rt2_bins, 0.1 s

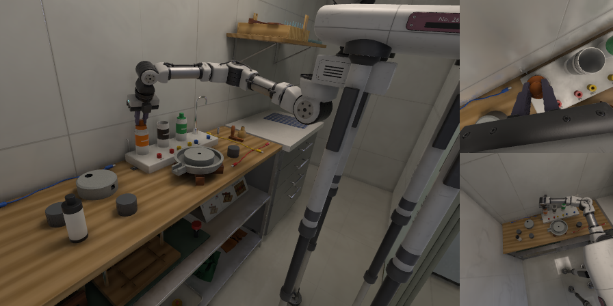R 846 266 986, 38 -10 -92, -27 -96 -1, 20. Base. Camera 24 861 1325, 48 -77 -43, -82 -57 10

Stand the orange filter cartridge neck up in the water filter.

0 128 128 126 128 128 128 158 128 128 128
